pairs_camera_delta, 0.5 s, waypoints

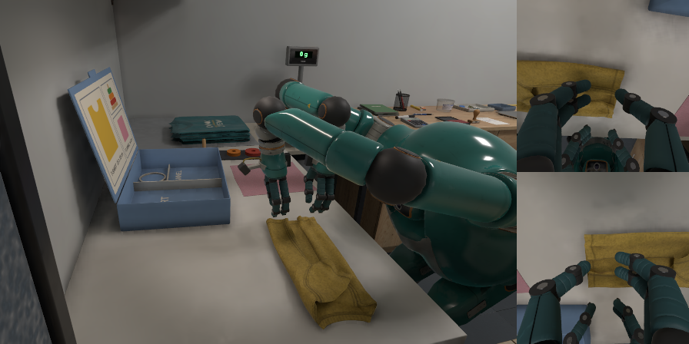R 140 78 841, -15 92 37, 26 39 -88, 33, tips 0 -26 146, 12 24 147, -12 24 147. L 43 83 818, 8 90 43, -26 -39 88, 33, tips 0 25 145, 12 -24 147, -12 -24 147. Base. Camera 1243, 4 -91 -40

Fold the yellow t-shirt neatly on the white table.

R: position x=-3 y=+51 z=+24 grip=-1 thumb thumb_x=+0 thumb_y=+0 thumb_z=+0 index index_x=+0 index_y=+1 index_z=+0 middle middle_x=+0 middle_y=-1 middle_z=+0 | L: position x=+5 y=+48 z=+30 grip=+1 thumb thumb_x=+0 thumb_y=+0 thumb_z=+0 index index_x=+0 index_y=+0 index_z=+0 middle middle_x=+0 middle_y=-1 middle_z=+0
